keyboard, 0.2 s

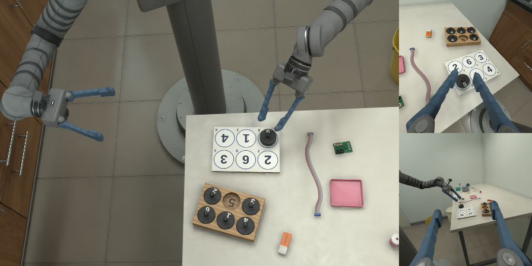R -392 1180 614, 99 7 -15, -15 -3 -99, 124. L 56 1314 633, -45 67 -59, -80 0 60, 40. Camera 1414, -10 90 42, 99 11 0

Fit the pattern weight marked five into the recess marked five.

-
